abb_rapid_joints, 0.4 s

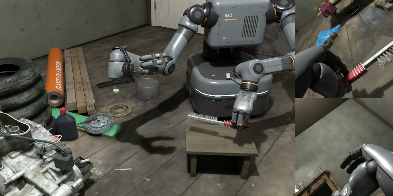R joints 20 32 45 83 119 -83 14, 550 -430 516, 6 99 14, 91 -11 40, 50, tips 17 13 123, 27 80 124, 6 80 124, -13 40 66. L joints 59 15 -67 83 31 -66 51, 593 -147 244, 1 0 -100, -87 49 0, 11, tips 17 -34 123, 25 -62 124, 6 -62 124, -14 -43 56. Torso joints 11. Camera 1438 -526 859, -87 3 -49, 6 100 -4
T_ROB_R: MoveAbsJ [19.7,32.1,45.0,82.6,118.7,-82.7,14.2], vmax, fine, tool0;
T_ROB_R: g_MoveTo 50.2;
T_ROB_R: Set_thumb [16.5,13.3,123.4];
T_ROB_R: Set_index [26.6,80.1,124.5];
T_ROB_R: Set_middle [5.6,79.8,124.4];
T_ROB_R: Set_ring [-13.1,40.2,66.3];
T_ROB_L: MoveAbsJ [58.9,14.9,-66.8,83.4,30.9,-65.5,51.2], vmax, fine, tool0;
T_ROB_L: g_MoveTo 11.3;
T_ROB_L: Set_thumb [16.9,-34.4,123.1];
T_ROB_L: Set_index [24.9,-62.5,124.2];
T_ROB_L: Set_middle [5.6,-61.9,124.2];
T_ROB_L: Set_ring [-13.6,-43.1,56.0];
Set_torso [11.3];

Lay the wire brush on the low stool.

T_ROB_R: Set_thumb [16.7,13.4,123.5];
T_ROB_R: Set_index [27.1,80.2,124.5];
T_ROB_R: Set_middle [5.6,80.0,124.5];
T_ROB_R: Set_ring [-13.4,40.8,65.6];
T_ROB_L: MoveAbsJ [56.9,14.0,-69.5,80.8,28.2,-62.5,50.4], vmax, fine, tool0;
T_ROB_L: g_MoveTo 0.0;
T_ROB_L: Set_thumb [23.5,-72.6,102.9];
T_ROB_L: Set_index [23.0,-43.6,116.3];
T_ROB_L: Set_middle [5.6,-42.1,114.3];
T_ROB_L: Set_ring [-13.5,-43.1,55.9];
